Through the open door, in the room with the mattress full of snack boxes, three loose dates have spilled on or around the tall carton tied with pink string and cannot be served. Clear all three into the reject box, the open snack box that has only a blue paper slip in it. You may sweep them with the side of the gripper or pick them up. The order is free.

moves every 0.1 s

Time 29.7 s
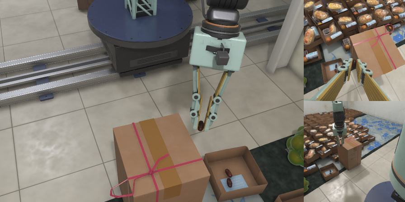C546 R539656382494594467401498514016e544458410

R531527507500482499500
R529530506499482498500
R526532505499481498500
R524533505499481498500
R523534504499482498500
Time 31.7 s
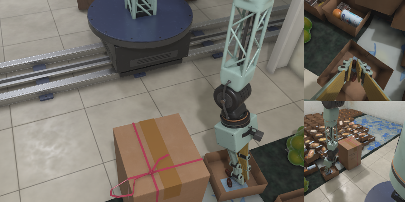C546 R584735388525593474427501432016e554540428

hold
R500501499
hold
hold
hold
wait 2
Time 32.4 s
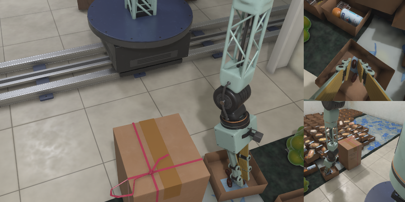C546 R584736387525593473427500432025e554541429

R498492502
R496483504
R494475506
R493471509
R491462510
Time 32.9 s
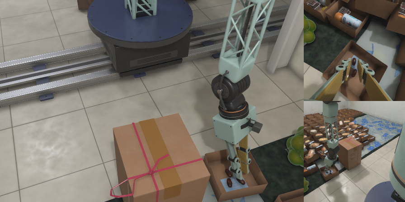C546 R581726390526592472427499432025e555530424

R489457511502500500540
R489455512502500501540
R489456512503500502540
R490460512503500502540
R490463510503500501540
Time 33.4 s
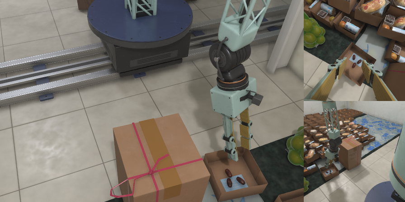C546 R576702396524593473427499432067e556505417

R492469509503500501540
R493474507502500501540
R495481505502499501540
R496486503502499501540
R498493503502500501540
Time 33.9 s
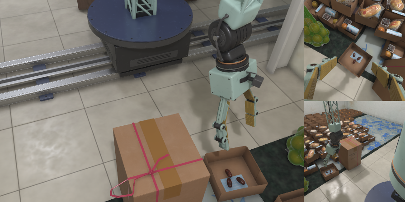C546 R572689400523594475427500432138e555492415

R500497501501500500538
R500500500500500500500
hold
hold
hold
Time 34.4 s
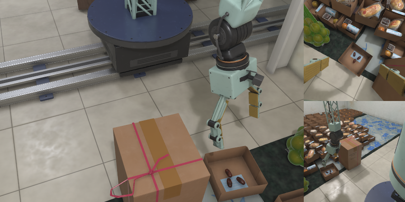C546 R572689400523594476427500432176e555491415

hold
hold
hold
hold
hold
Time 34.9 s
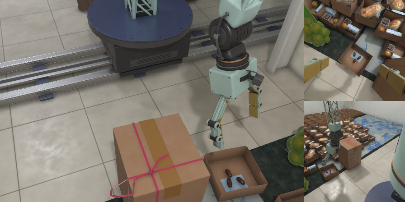C546 R572689400523594476427500432176e555491415

done
